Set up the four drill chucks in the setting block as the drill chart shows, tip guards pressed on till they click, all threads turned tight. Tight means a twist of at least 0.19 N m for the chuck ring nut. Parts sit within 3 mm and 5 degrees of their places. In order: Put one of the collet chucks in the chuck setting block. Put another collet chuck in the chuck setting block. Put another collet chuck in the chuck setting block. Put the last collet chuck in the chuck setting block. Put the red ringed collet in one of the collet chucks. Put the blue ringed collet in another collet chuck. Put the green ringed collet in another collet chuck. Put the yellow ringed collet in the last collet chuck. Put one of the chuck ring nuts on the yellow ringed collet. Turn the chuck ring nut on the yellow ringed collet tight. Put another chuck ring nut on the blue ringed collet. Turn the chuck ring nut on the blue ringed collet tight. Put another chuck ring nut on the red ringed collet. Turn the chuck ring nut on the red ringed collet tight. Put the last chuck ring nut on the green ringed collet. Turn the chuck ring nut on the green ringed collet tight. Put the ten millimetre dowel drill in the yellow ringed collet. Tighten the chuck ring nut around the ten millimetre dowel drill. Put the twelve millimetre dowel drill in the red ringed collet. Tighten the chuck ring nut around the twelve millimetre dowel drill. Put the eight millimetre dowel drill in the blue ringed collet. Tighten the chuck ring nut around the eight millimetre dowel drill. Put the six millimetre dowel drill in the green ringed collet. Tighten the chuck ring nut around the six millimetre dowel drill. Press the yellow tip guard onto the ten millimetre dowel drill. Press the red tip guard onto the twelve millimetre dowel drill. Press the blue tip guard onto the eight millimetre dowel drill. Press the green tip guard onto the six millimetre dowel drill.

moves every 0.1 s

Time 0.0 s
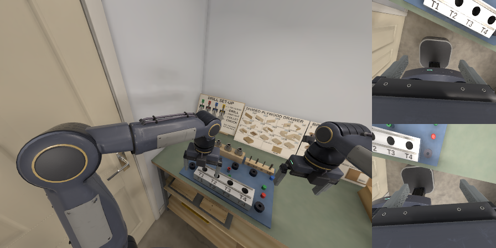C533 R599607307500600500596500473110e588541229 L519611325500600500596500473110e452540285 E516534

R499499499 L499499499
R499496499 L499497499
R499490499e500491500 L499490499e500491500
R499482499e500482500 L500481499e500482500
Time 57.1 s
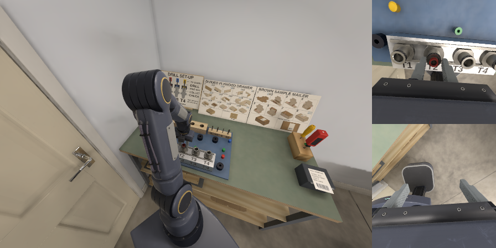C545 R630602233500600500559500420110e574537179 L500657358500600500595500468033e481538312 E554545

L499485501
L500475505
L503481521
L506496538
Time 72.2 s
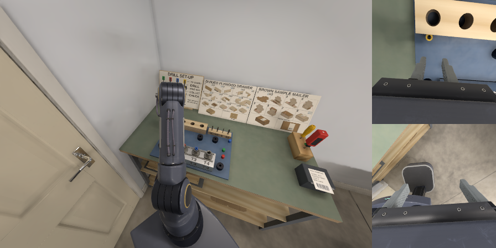C545 R630602233500600500559500420110e574536178 L476659413500600499595500468034e490563346 E554545

L496530524
L498526511
L499518503
L500509499
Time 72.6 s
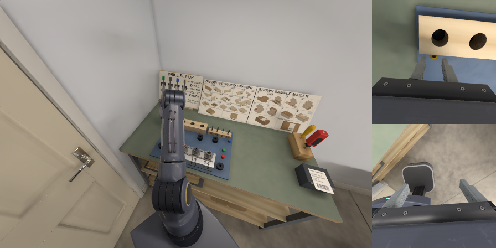C545 R630602233500600500559500420110e574536178 L475670420500600500595500468034e490573353 E554545

L500505498
hold
hold
L499499499
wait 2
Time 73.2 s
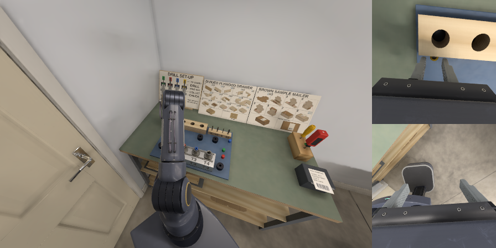C545 R630602233500600500559500420110e574536178 L475672419500600500595500468034e490574353 E554545

L500502499
L500506499
L500509499
L499509499500500500466
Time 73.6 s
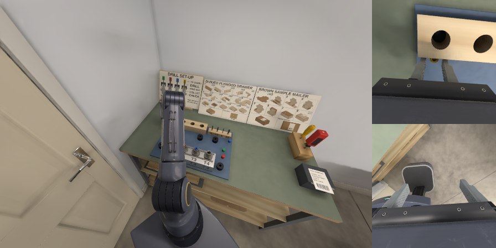C545 R630602233500600500559500420110e574537178 L475673420500600500595500468034e490575354 E554545

L500507498
L500504498
L500501499
hold
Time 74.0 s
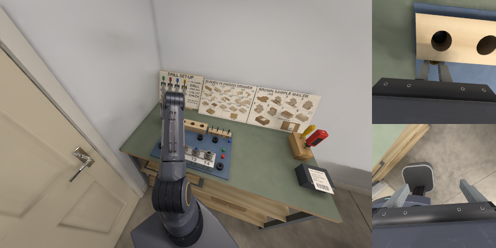C545 R630602233500600500559500420110e574536178 L475676419500600500595500468018e490576355 E554545

hold
hold
hold
L501486497
L504473493
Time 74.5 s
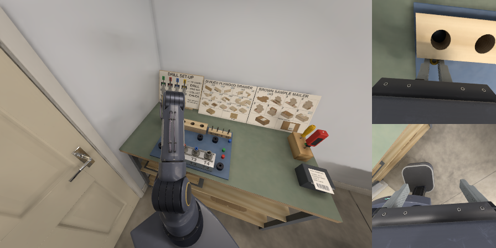C545 R630602233500600500559500420110e574536178 L475675419500600500595500469018e490575354 E554545

L513465483
L523468471
L530473463
L532480459
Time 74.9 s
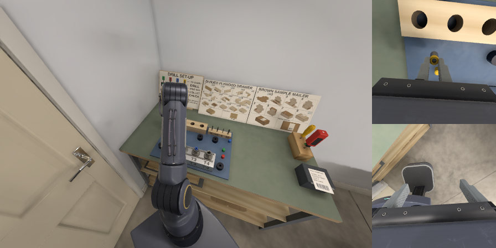C545 R630602233500600500559500420110e574536178 L485661407500600500595500468017e493561344 E554545

L534484457
L533486458
L534486458
L534485457
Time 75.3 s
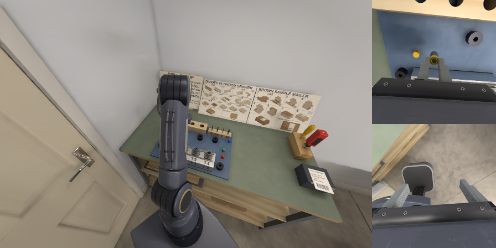C545 R630602233500600500559500420110e574537178 L500656390500600500595500468017e495548331 E554545

L533485458
L533485458
L533485459
L534485459
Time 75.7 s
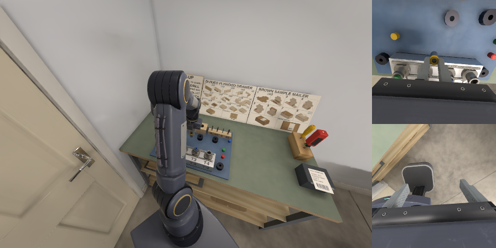C545 R630602233500600500559500420110e574537178 L514649373500600500595500469017e493540318 E554545

L533486459
L533486459
L534485458
L532487459
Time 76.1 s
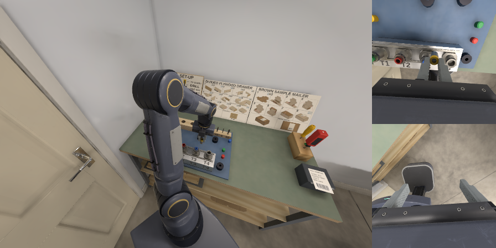C545 R630602233500600500559500420110e574537179 L528644356500600500595500468017e488537310 E554545

L529495462
L525504468
L515512481
L506515492
